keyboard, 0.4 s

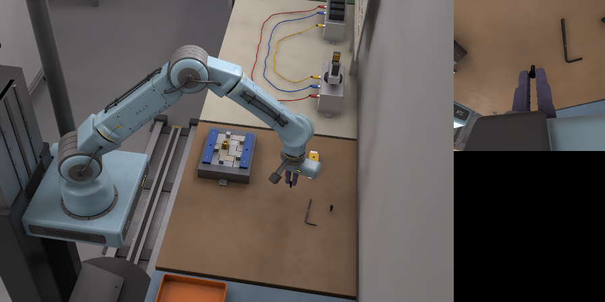R 203 1216 1121, 0 100 0, 92 0 -40, 8. Base. Camera 2163, 1 70 71, 100 -2 0

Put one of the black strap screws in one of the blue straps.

> a45 w61 q31 x8
